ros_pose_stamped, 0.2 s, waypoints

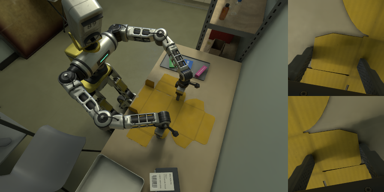R 576 -151 15, 0 1 -100, 0 -100 -1, 78. L 575 146 15, 0 -1 -100, 1 -100 1, 78. Base. Camera 654 -424 908, -28 42 -86, 87 49 -5
right_pose: {position: {x: 0.5761, y: -0.1506, z: 0.0146}, orientation: {x: -1.000, y: -0.001, z: 0.002, w: 0.005}}
right_gripper: {position: 0.0780}
left_pose: {position: {x: 0.5754, y: 0.1460, z: 0.0147}, orientation: {x: 1.000, y: 0.003, z: 0.001, w: 0.007}}
left_gripper: {position: 0.0776}
base: {forward: 0.0000, left: 0.0000, turn_left: 0.000}

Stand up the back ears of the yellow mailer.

right_pose: {position: {x: 0.5758, y: -0.1459, z: 0.0161}, orientation: {x: -1.000, y: 0.000, z: 0.001, w: -0.014}}
right_gripper: {position: 0.0774}
left_pose: {position: {x: 0.5757, y: 0.1413, z: 0.0172}, orientation: {x: 1.000, y: 0.002, z: 0.000, w: -0.012}}
left_gripper: {position: 0.0766}
